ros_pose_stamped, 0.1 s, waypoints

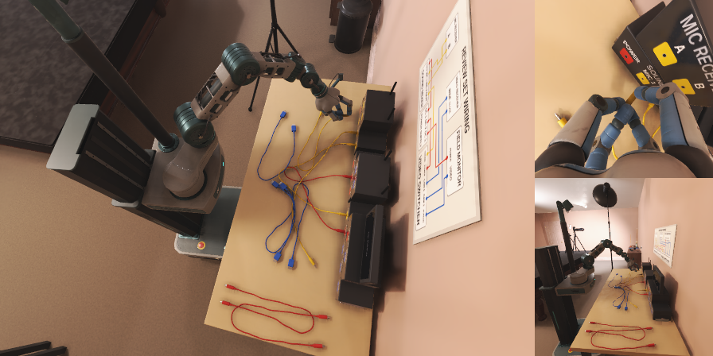R 645 378 58, 57 -6 -82, -2 -100 6, 2, tips 0 -10 158, 37 0 159, 0 11 158, 7 0 143. Base. Camera 506 -336 1064, -13 36 -92, 99 11 -10
pose: {position: {x: 0.6449, y: 0.3782, z: 0.0576}, orientation: {x: 0.955, y: 0.000, z: 0.296, w: 0.031}}
gripper: {position: 0.0019}
thumb: {thumb_x: 0.0000, thumb_y: -0.0095, thumb_z: 0.1583}
index: {index_x: 0.0368, index_y: 0.0000, index_z: 0.1589}
middle: {middle_x: 0.0000, middle_y: 0.0114, middle_z: 0.1576}
ring: {ring_x: 0.0074, ring_y: 0.0000, ring_z: 0.1425}
base: {forward: 0.0000, left: 0.0000, turn_left: 0.000}

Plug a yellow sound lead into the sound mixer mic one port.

pose: {position: {x: 0.6511, y: 0.3761, z: 0.0442}, orientation: {x: 0.948, y: -0.034, z: 0.317, w: 0.022}}
gripper: {position: 0.0000}
thumb: {thumb_x: 0.0000, thumb_y: -0.0027, thumb_z: 0.1550}
index: {index_x: 0.0370, index_y: 0.0000, index_z: 0.1587}
middle: {middle_x: 0.0000, middle_y: 0.0036, middle_z: 0.1535}
ring: {ring_x: 0.0070, ring_y: 0.0000, ring_z: 0.1437}
base: {forward: 0.0001, left: 0.0000, turn_left: -0.001}
